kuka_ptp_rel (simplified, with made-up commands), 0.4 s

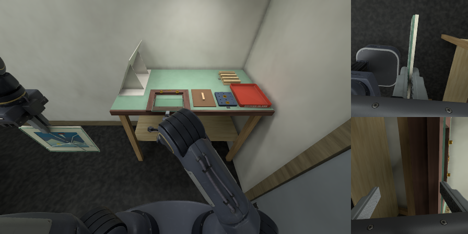R joints -53 66 -29 97 54 -35 -111, 610 48 844, 91 0 -42, 42 0 91, 100. L joints -28 -4 -45 80 -22 96 69, 329 439 1109, 0 0 -100, 100 0 0, 6. Torso joints 435. Base. Head 0 46. Camera 53 2 1451, 70 0 -72, 0 -100 0

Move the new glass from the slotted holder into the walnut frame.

R: PTP_REL {A1 2.43, A2 2.27, A3 -1.10, A4 -5.80, A5 0.64, A6 3.17, A7 -1.93}
R: GRIP(100.5)
L: PTP_REL {A1 -0.01, A2 -0.05, A3 0.02, A4 0.03, A5 -0.04, A6 0.01, A7 0.03}
L: GRIP(0.0)
